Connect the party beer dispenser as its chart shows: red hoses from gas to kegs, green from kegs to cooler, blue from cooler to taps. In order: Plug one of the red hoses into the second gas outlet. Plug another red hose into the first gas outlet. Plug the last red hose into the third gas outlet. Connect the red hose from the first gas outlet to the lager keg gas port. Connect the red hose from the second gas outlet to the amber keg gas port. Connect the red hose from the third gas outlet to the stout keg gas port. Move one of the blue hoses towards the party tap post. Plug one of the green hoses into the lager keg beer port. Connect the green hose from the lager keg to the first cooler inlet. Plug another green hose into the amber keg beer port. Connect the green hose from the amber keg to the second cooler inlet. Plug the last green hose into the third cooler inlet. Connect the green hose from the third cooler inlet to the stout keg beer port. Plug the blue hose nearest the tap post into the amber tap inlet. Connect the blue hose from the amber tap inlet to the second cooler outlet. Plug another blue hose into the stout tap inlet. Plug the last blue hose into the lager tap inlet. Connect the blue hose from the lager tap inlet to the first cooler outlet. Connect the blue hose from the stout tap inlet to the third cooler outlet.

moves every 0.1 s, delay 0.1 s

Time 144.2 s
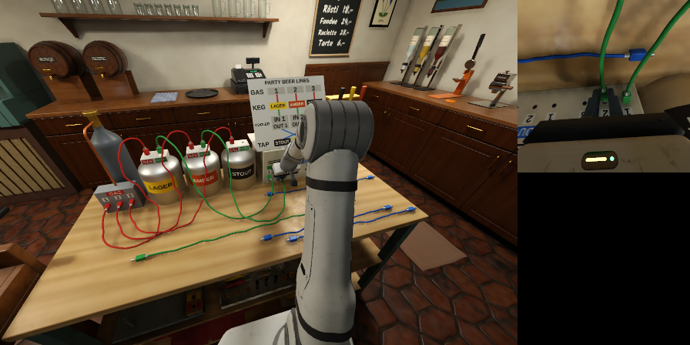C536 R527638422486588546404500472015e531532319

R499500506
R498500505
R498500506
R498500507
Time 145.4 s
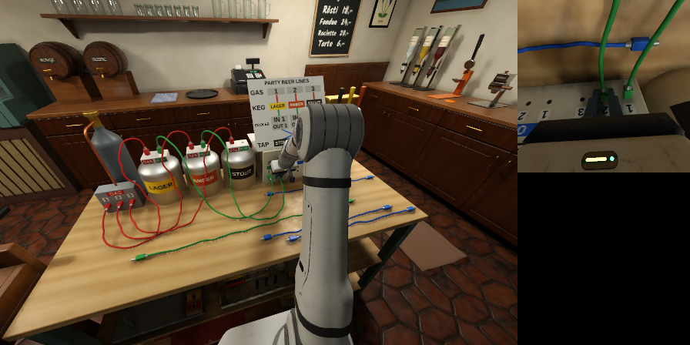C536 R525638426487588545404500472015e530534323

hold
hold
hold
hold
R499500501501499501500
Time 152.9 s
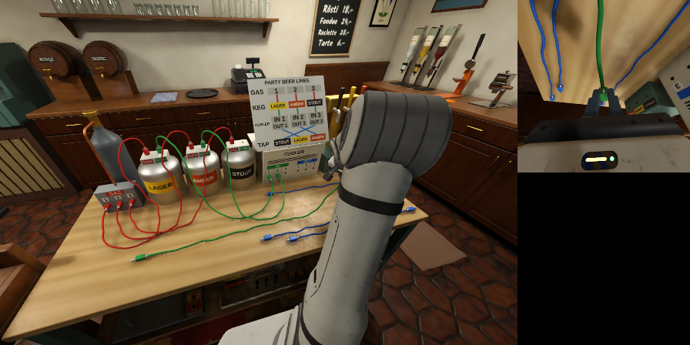C536 R588619399535586536428500569015e540524301

R451500516500469500500
R451509516500469500500
R452516515500469500500
R453520514500469500500
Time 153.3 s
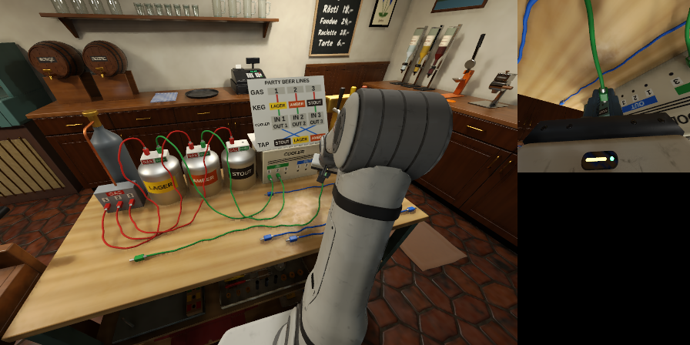C536 R567622406516586548405500531015e537524301

R454523514500470500500
R456526513500470501500
R456527514499471501500
R459526517500475500500
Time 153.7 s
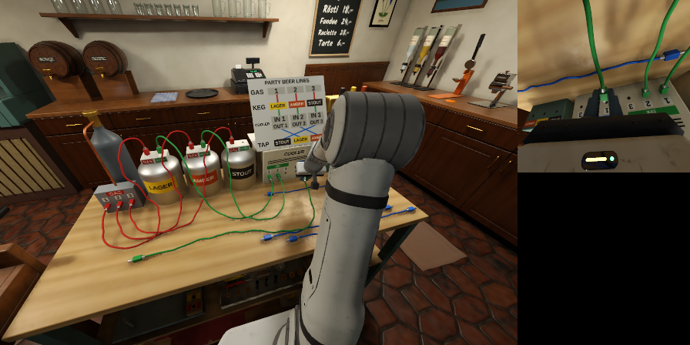C536 R548632412494587550401500487015e537527309

R469520520500484500500
R482512520500493501500
R492505514
R497502508500499500500
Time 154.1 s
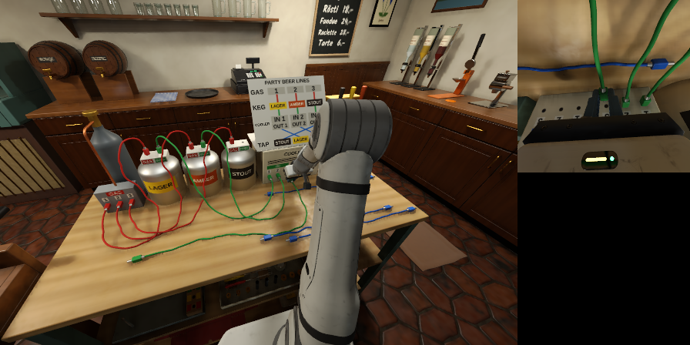C536 R539638419486587548404500473015e536531318

R499500503
R499500501
hold
R500500500
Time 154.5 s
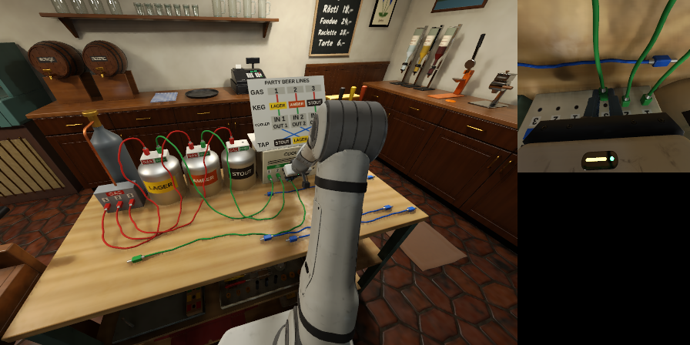C536 R538638421486587548404500472015e536532318

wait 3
R500500501
R499499503
R499499504
R499500504
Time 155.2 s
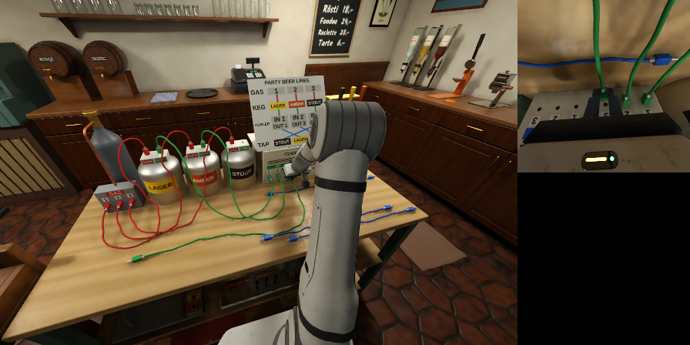C536 R538638422486587548404500472015e536532319

R499500504
R498499505
R498499505
R498500504
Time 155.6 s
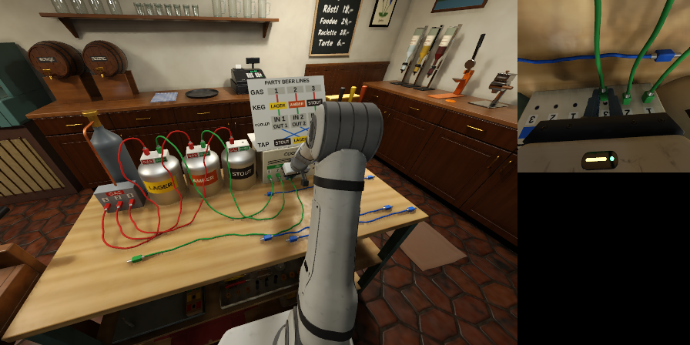C536 R538638424486587548404500472015e536533321

R499500504
R499499504
R499499505
R499500505
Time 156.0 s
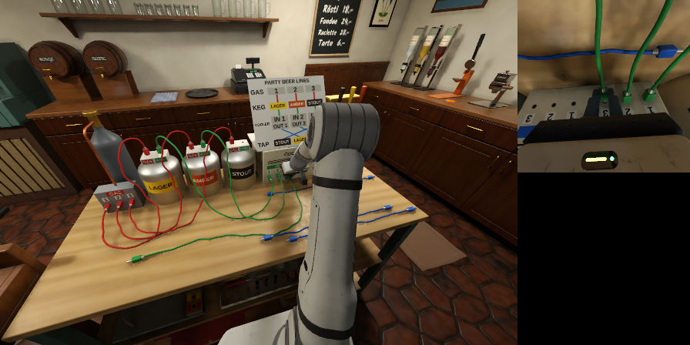C536 R537638426486587548404500472015e535534322

R499500505
R498500506
R498500507
R498500507
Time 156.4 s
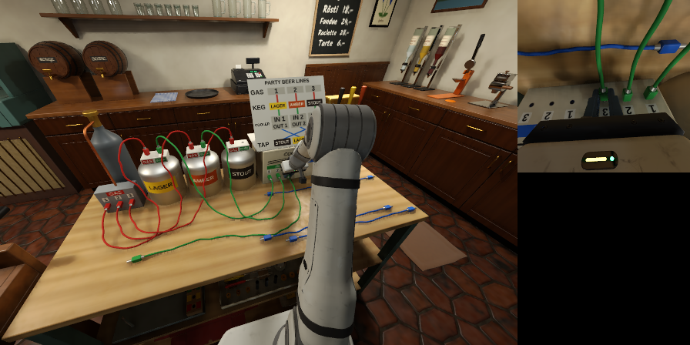C536 R536638428486587548404500472015e535535324

R498500507
R498500508
R497500509
R497500509
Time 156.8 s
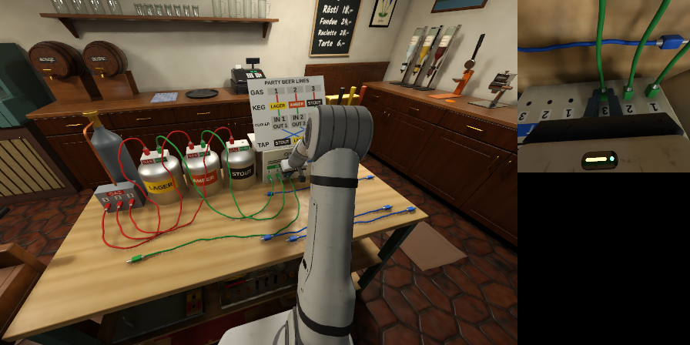C536 R536638429486587547404500472015e535535325

R497500510
R500501501500500500500
R500500501501500500500
hold
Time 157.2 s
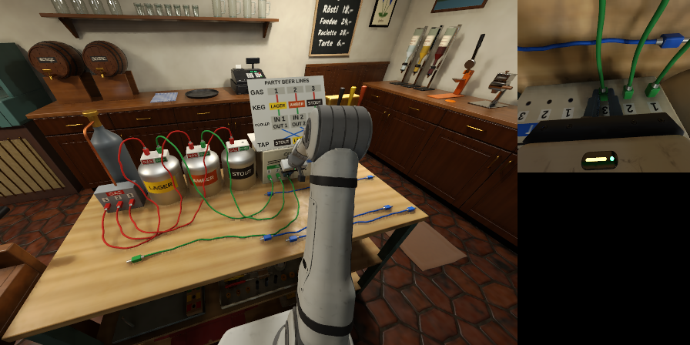C536 R536638429486587547404500472015e535535324

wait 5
R500500500
hold
hold
R500500500500500500515
R500500500500500500512
hold
